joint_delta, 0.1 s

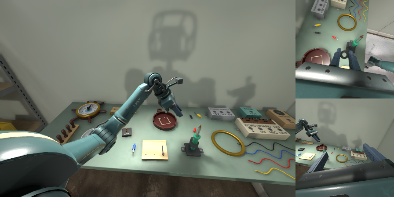R joints -6 25 65 144 -82 80 -40, 323 -339 378, 87 48 -7, 47 -80 37, 110. L joints 44 19 -20 93 -120 96 -31, 552 108 208, 26 -58 -77, -91 -40 0, 25. Torso joints 399. Base. Head 28 34. Camera 108 42 566, 73 39 -55, 47 -88 0

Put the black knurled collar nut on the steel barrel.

L528452463487501510506475 B500500500
